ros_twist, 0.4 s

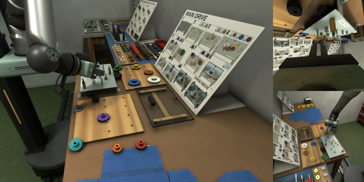R 361 -357 88, 60 60 -53, -71 70 0, 12. Base. Camera 366 -957 362, 19 83 -53, 97 -23 -2

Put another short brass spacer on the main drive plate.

twist: {linear: {x: 0.003, y: -0.001, z: -0.023}, angular: {x: 0.00, y: 0.00, z: 0.00}}
gripper: {position: 0.009}
cmd_vel: {linear: {x: 0.000, y: 0.000}, angular: {z: 0.000}}
